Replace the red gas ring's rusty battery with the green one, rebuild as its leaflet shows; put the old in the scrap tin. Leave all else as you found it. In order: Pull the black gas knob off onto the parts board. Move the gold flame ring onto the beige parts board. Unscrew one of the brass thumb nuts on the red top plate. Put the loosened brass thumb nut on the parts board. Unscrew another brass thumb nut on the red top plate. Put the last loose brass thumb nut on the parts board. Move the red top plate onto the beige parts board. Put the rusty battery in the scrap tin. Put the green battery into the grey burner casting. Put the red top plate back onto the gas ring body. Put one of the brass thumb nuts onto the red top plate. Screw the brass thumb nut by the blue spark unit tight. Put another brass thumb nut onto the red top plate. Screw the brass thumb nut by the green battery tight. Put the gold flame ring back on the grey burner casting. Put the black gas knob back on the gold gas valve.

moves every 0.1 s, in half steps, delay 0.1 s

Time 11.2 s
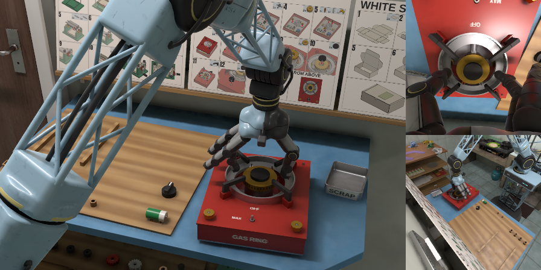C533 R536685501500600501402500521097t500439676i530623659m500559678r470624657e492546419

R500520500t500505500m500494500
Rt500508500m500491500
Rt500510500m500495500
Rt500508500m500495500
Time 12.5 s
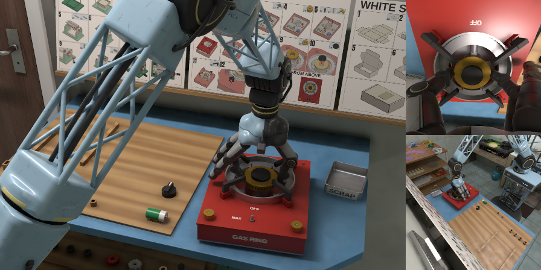C533 R536689501500600501402500520078t500446676i530611668m500547678r470613666e494548420

R498442500i500492505r500492505
R498416500i500493504r500492505
R479416509r500492504
R449438523
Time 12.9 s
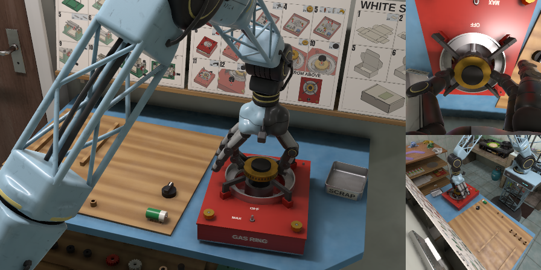C533 R535679501500600501402500520078t500446676i530602673m500547678r470603672e490544417

R415468538i500498501r500495502
R392488548498500500500i500498501r500496502
R378494552
R374498554
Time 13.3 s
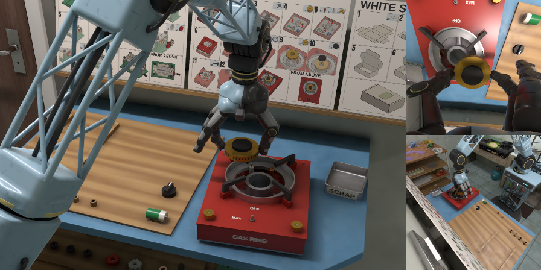C533 R517671509500600501402500521078t500446676i530599675m500547678r470596676e480539419

R376498554
R376498552
R380512551
R392536548
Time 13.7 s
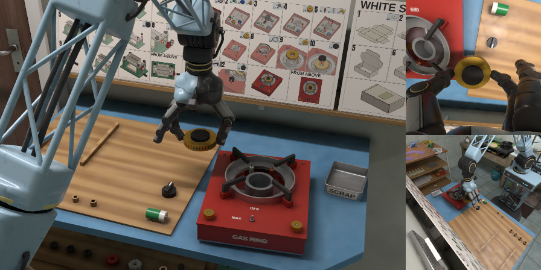C533 R495671518500600500402500521078t500447676i530598675m500548678r470594677e472538424

R420570534
R458600516
R488608504
R502594500
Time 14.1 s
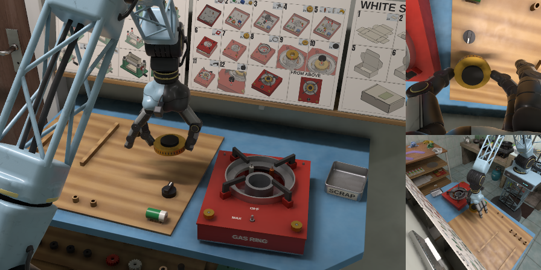C533 R478683525500600500402500521078t500446676i530598675m500548678r470594677e468543435

R502570498
R500548498
R502530498
hold
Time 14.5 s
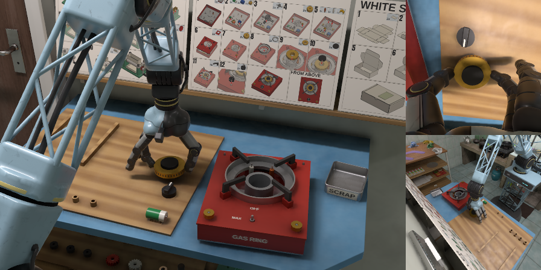C533 R478700525500600500402500521078t500446676i530598675m500548678r470594677e471551442

hold
hold
hold
R500500500t500512499i500499500m500481497
Rt500504500m500494500
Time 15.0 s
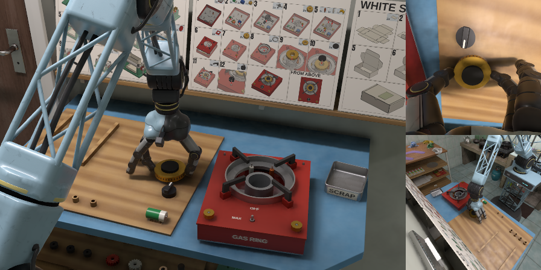C533 R478701525500600500402500521078t500446676i530598675m500548678r470594677e472551443

Rt500499500i500501500m500501500
R502494500i500501500
R502482500t500499500
R500466500m500501500
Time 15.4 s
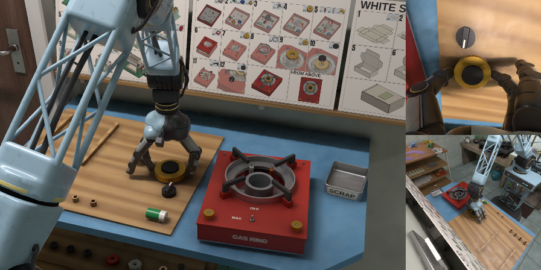C533 R478701525500600500402500521082t500445676i530599675m500550678r470594677e472551443

R500442500t500499500
R500426500t500495500i500509495m500503500r500510495
R500414500t500492500i500515491m500506500r500519490
R500418500t500491500i500519487m500509500r500520489
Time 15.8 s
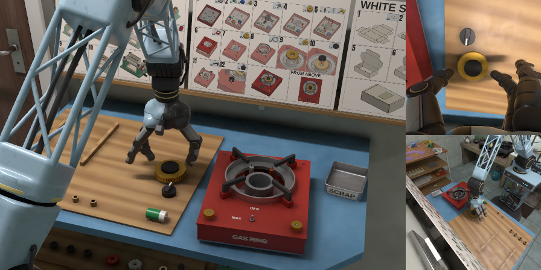C533 R478691525500600501402500520083t500444676i530600675m500550678r470596676e470546438

R500434500t500493500i500517488r500516489
R500452500i500512491
R498476500i500507494r500505495
R500490502t500501500i500503497r500505496
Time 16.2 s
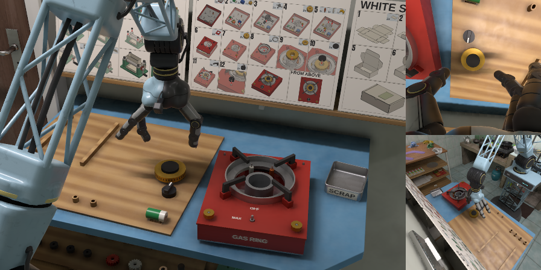C533 R478677525500600501402500520101t500434676i530621660m500559678r470615665e468541431

Rt500502500i500502498
Rt500503500i500503497
Rr500505496
Rt500501500i500501498m500502500r500502498
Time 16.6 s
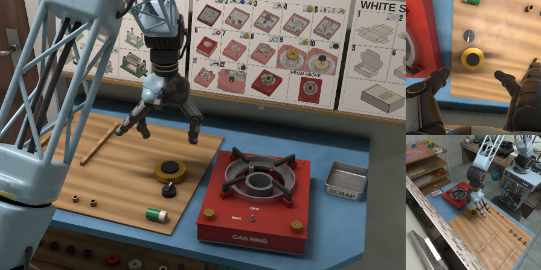C533 R478676525500600500402500521100t500435676i530621661m500559678r470618663e467540431

Rt500492502i500494504m500510501r500494504
Rt500484503i500484511m500520502r500482512
Rt500475500i500477513m500526500r500475515
Rt500482500i500482509m500517500r500477512
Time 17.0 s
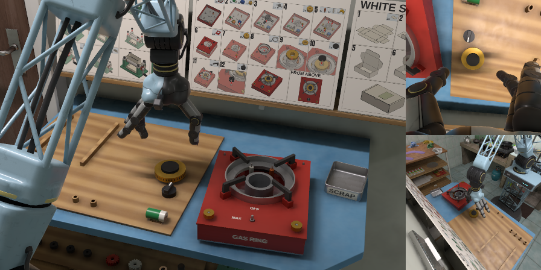C533 R478676525500600500402500521116t500430678i530610669m500569680r470613666e467540431

Rt500489499i500491503m500512498
Rt500492498
hold
Ri500501498
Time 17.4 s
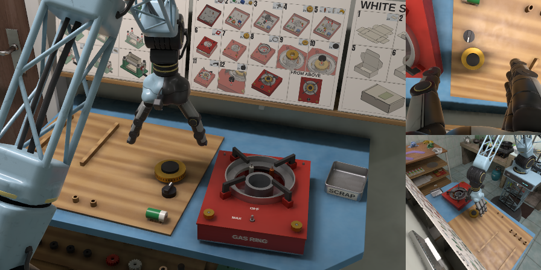C533 R478676525500600500402500521152t500411677i530589680m500589678r470591678e467540431

R503500495500506500500t500502499i500497499m500497500r500496500
R509500491500518500500t500507500i500493500m500493500r500493500
R518500483500538500500t500510500i500491500m500490500r500490500
R529500476500560500500t500511500i500490500m500490500r500490500
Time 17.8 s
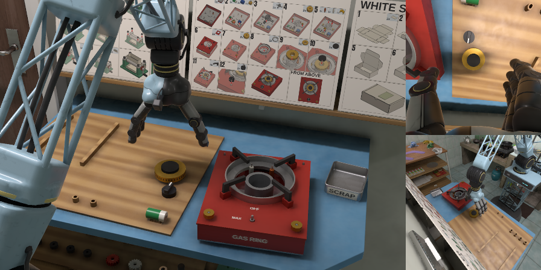C533 R479676525500600500403500526152t500411676i530587678m500586678r470586678e467540431

R539500464500580498500t500509500i500489500m500490500r500490500
R546500457500594498500t500508500i500489500m500489500r500490500
R548500453500604500500t500506500i500489500m500489500r500489500
R552500452500608500500t500506500i500489500m500489500r500489500
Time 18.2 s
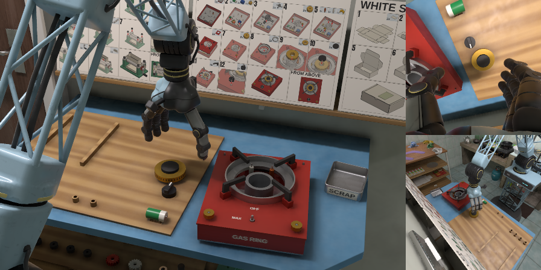C533 R486676518501600501429500571127t500423677i530573678m500573678r470574678e464537429

R554500452498608500500t500506499i500489500m500489500r500489500
R552498452498606498500t500507499i500489500m500489500r500489500
R552502452500608498500t500508499i500489500m500489500r500489500
R550500453500608498500t500509500i500489500m500489500r500488500
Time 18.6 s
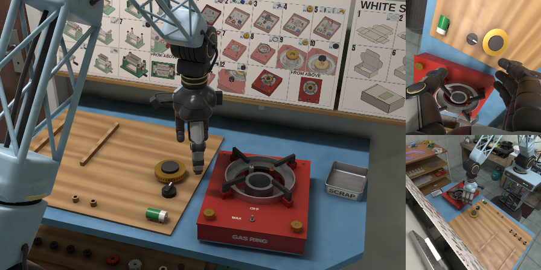C533 R497676509500600500498500600107t500430676i530560678m500560678r470560678e460535427

R552500452500608500500t500510500i500488500m500489500r500488500
R550500455498606500500t500510500i500488500m500488500r500488500
R552502454498608498500t500511500i500488500m500488500r500489500
R550500455500608498500t500510500i500488500m500488500r500489500
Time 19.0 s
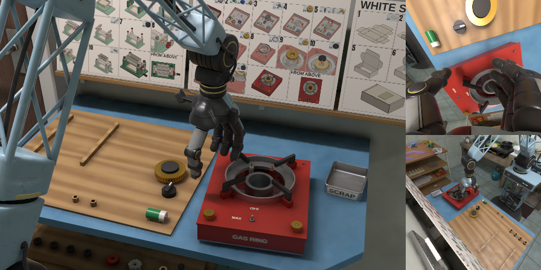C533 R507676499500600500568500573084t500439676i530547678m500547678r470546678e457533426

R552500452500608498500t500510500i500488500m500488500r500488500
R552500452500606498500t500510500i500488500m500488500r500488500
R552502452498606500500t500511500i500494500m500494500r500494500
R550500453500608500500t500512500i500495500m500494500r500495500
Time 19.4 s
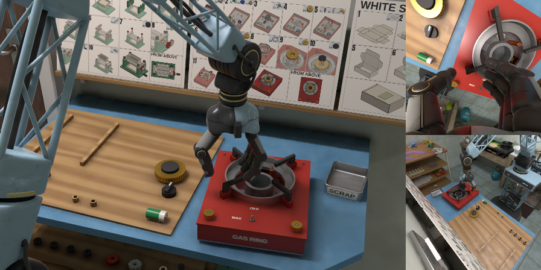C533 R518676490500600500600500505059t500451676i530533678m500533678r470533678e455534427

R554500452500608498500t500512500i500497500r500497500
R552500452498608498500t500512500
R552500454498608498500t500501500
R552500452498608498500t500505499i500496499m500497499r500496499
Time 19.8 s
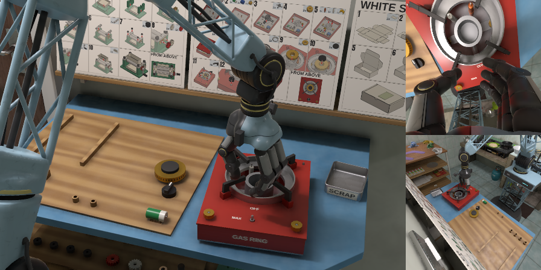C533 R528676480499600500576500435040t500463676i530528678m500527678r470528678e454535430

R552500452500608498500t500503500i500500499m500500499r500499500
R552502452500608498500t500506500i500501500m500501500
R552502454500608498500t500501500i500501500m500501500
R550500455498606500500t500505498i500497499m500498499r500498499
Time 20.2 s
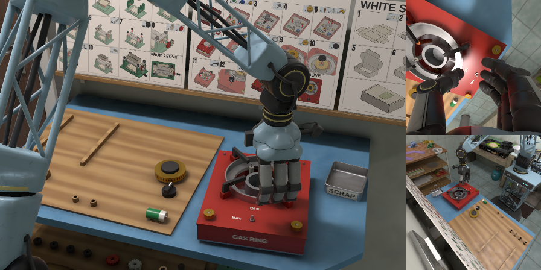C533 R539676470499600500509500400035t500468676i530526678m500526678r470526678e454538435

R548500455498604500500t500502500i500500501m500501500r500501500
R546502457498598498500i500501500m500501500r500501500
R536510467500576498500i500502501
R522526481500546498500
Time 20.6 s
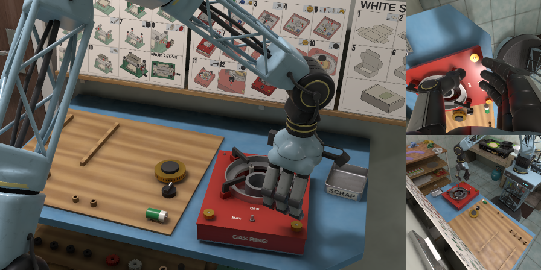C533 R550677461499600500434500425033t500471676i530527678m500527678r470526678e456545443

R511528490500520500500
R503516495
hold
hold
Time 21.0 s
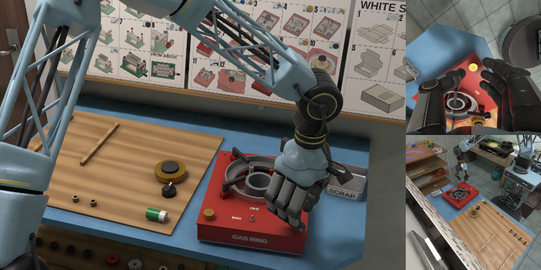C533 R552681459499600501424500435033t500471676i530527678m500527678r470527678e458547445

hold
hold
R500500500
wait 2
R500514500
R500528502
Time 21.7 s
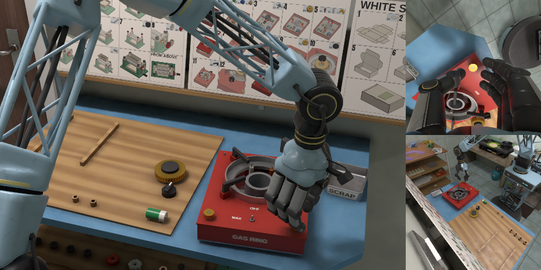C533 R552681459499600501424500435033t500471676i530527678m500527678r470527678e458548445

R498536502
R498534502
R498528500
R500522500
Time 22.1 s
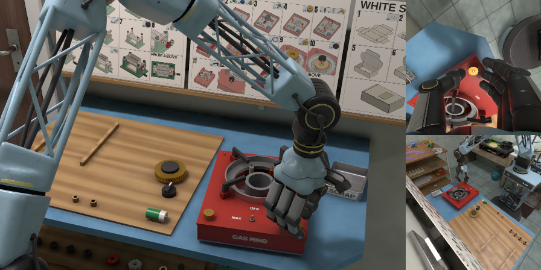C533 R552687459499600500424500435033t500471676i530527678m500527678r470527678e460550447

R500514500
hold
hold
R500500498t500503500i500496499m500498500r500497500
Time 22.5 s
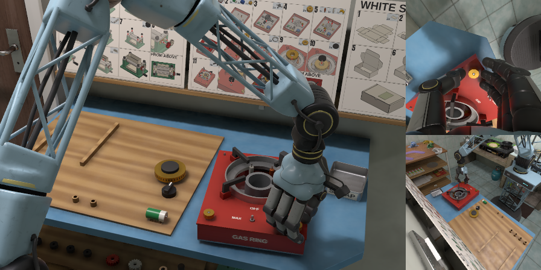C533 R552690459500600501424500435032t500471676i530527678m500527678r470527678e461551448

R500498498t500505500i500494499m500496500r500495500
Ri500495500
Rt500505500i500496500m500496500r500495500
R500498500t500504500i500496500m500496500r500496500
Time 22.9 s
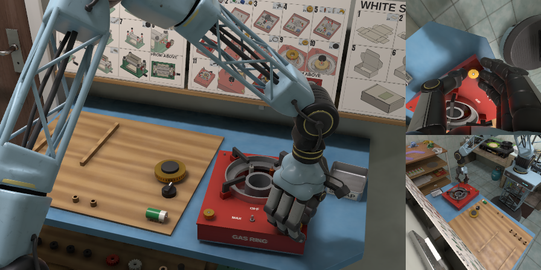C533 R552689459499600501424500435025t500475676i530522678m500524678r470522678e461551448

R502498498500492500500i500497500m500496500
R500498498500458500500i500499500m500501500r500499500
R500500498500422500500t500506498i500499499m500498499r500498499
R500500500500402500500t500510496i500497498m500496498r500496498
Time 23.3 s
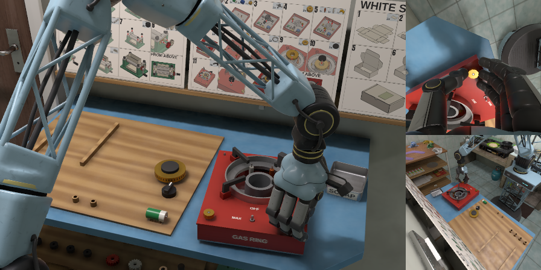C533 R552689459500600500438500422022t500477676i530520678m500522678r470519678e462550446

R500498500502398500500t500511496i500496499
R498498500502396500500t500511496i500496499m500495499r500496499
R496498499502396502500m500494499
R496498499500396502500
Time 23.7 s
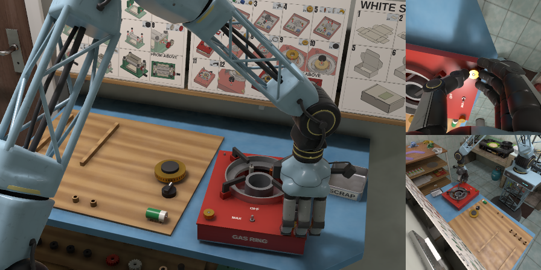C533 R553689459500600500505500400019t500479675i530516676m500522677r470515676e467545438

R497498496500398500500m500493498r500499500
R497498496502398500500i500499500r500499500
R497498496502398502500
R499500496500396502500
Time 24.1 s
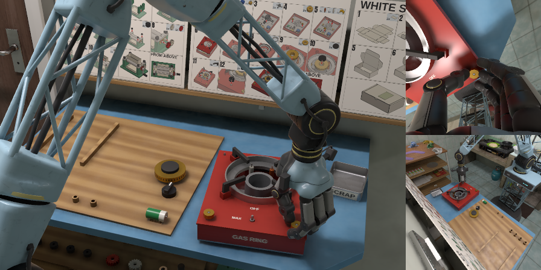C533 R552689459500600500576501435018t500480675i530514676m500522678r470514676e474541428

R499500496500396500500i500499500m500492498
R499498496502394500500t500509497
R501498496502392502500
R501500496500392502500
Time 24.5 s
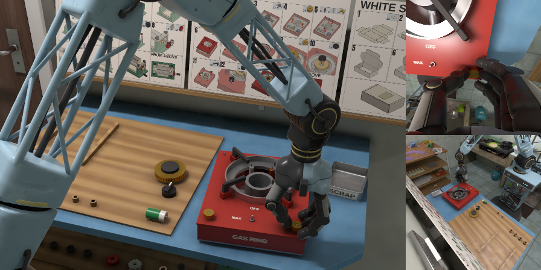C533 R552689459500600500600500494018t500480675i530514676m500522678r470514676e478540422

R501500496500392500500
R503498495502392500500t500508497
R504498497502392502500t500507498i500501501
R504500497502394502500
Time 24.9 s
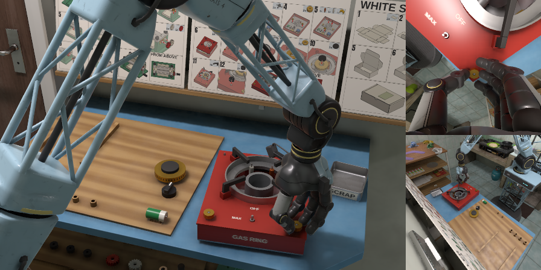C533 R552689459500600500576500565018t500480675i530514676m500522678r470514676e483538415

R504500499500394500500t500506499m500492498r500501501
R504500499502392500500t500505498i500501500m500494498
R502500500502392500500t500504499m500495498r500502501
R504500499502392500500t500502499i500502501m500496499
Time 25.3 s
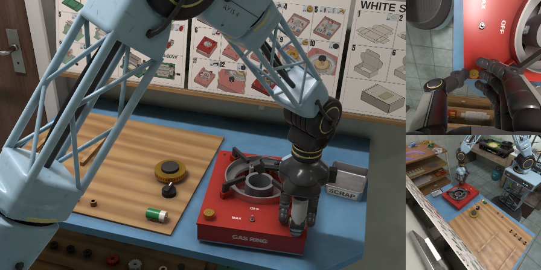C533 R552689458500600500502500600019t500480676i530515677m500522678r470515677e490538405

R502500502500392500500t500501500i500502501r500502501
R502500502500392500500i500502501m500496499
R502500502500392500500t500501500i500502500r500502500
R502500500502392502500m500497499
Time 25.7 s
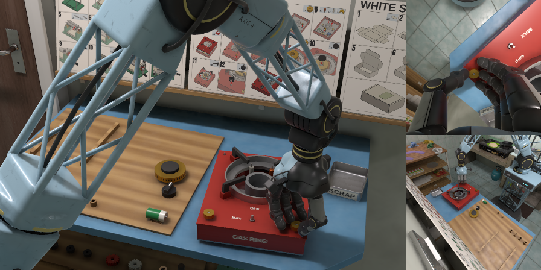C533 R552689459500600500440500580020t500479676i530517678m500522678r470516678e495539400

R500500500502394502500
R500500500502394500500t500502499m500496499
R500500502502392500500t500504499i500499500m500495499r500499500
R500500502500394500500
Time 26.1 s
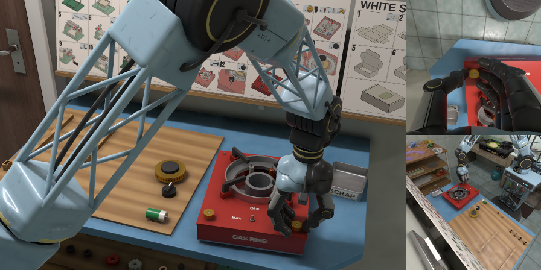C533 R552689459500600500401500516020t500478676i530518678m500522678r470517677e501541392

R500500502500424500500t500502499m500498499
R498500500500464500500t500499500i500501500m500501500r500501500
R498500500
R500500500t500499500i500502500m500501500r500502500
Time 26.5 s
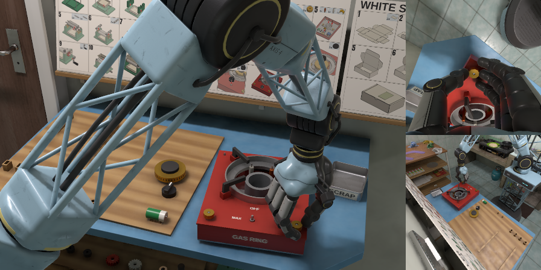C533 R552689459500600500404500472022t500478676i530517677m500523678r470517677e505543387

Rt500499500i500502500m500502500r500502500
Rt500497500i500503500m500503500r500503500
Rt500493500i500507500m500506500r500507500
Ri500507501m500504500r500507501
Rm500502500r500506501
R500500500500506500500i500503500m500499499
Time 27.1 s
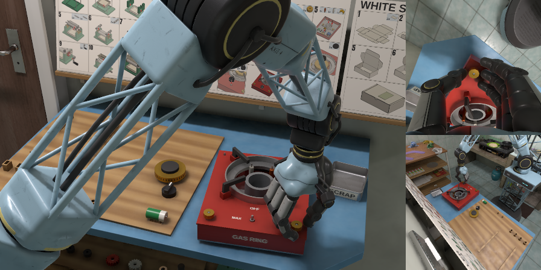C533 R553689459500600500404500473033t500472676i530525678m500528679r470524678e505543387

R500498500500542500500r500502500
R500498500500582500500i500501500m500499500
R498498500500604500500
R498500498498608500500
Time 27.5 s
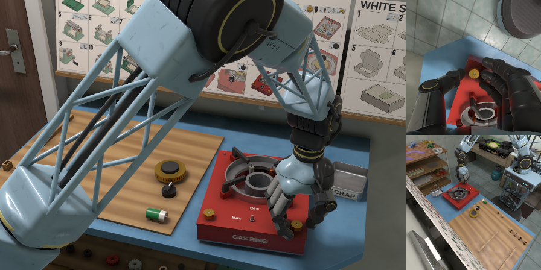C533 R553689459500600500400500500033t500470676i530527678m500527678r470526678e503542389

R500500498498606500500
R500498500498606500500
R500498498498608500500
R500498498498608500500
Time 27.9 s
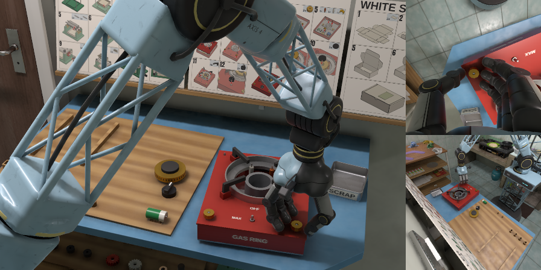C533 R552689459499600500427499569033t500470676i530527678m500527678r470527678e497540397

R498498500498606500500
R498498500498604498500
R498500500498602498500
R500502500500602498500
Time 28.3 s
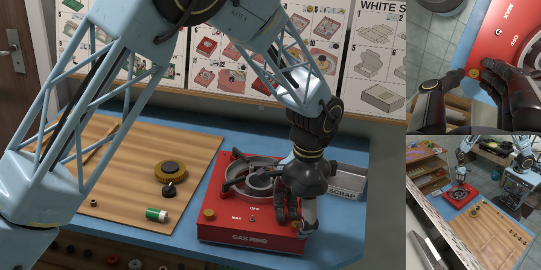C533 R552688459499600500495500600033t500470676i530527678m500527678r470527678e491538405

R500502500500602500500
R500500500500602500500
R498500500498602500500
R498500500498602500500
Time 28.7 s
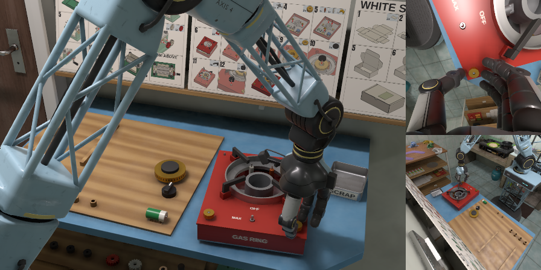C533 R552689459500600501569500572033t500470676i530527678m500527678r470527678e484538413

R500500500498602500500
R500500500498602498500
R500500500498602498500
R498502500500602500500
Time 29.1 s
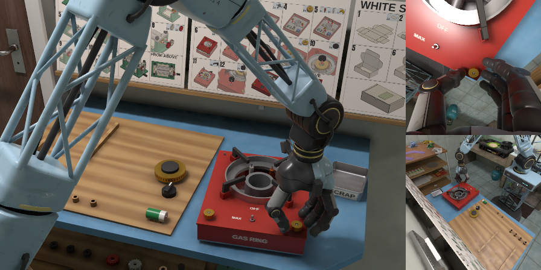C533 R552689459499600500598501517033t500470676i530527678m500527678r470527678e480539419

R500502500500602500500
R500502500498602500500
R500500502498602498500
R500500502498602498500
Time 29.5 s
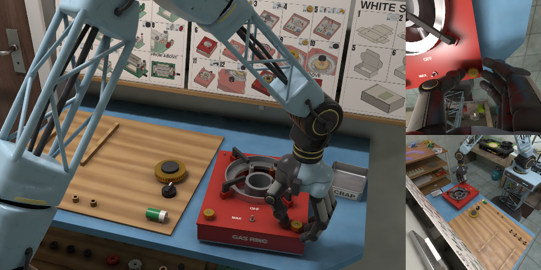C533 R552689459499600500585501448033t500470676i530527678m500527678r470527678e475541426

R500500500498602498500
R500502500498602500500
R500502500500602500500
R502500500500602498500
